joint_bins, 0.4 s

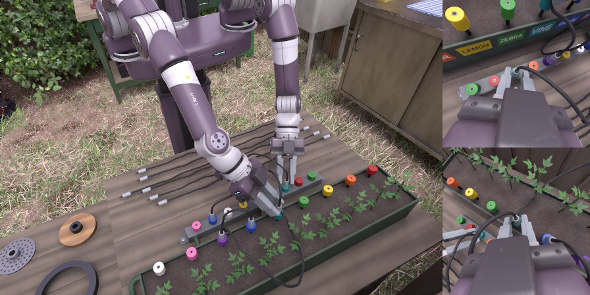R joints -10 46 67 24 -95 -21 73, 631 -11 137, 54 45 -71, 65 -76 1, 23. L joints -3 38 77 47 -43 -28 18, 533 97 68, 58 -34 -74, -50 -86 0, 24. Torso joints 874. Base. Camera 920 -247 706, -66 25 -70, 42 91 -6

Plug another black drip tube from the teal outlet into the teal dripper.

128 128 128 128 128 128 128 64 128 128 128 128 128 128 128 65 128 128 128 128
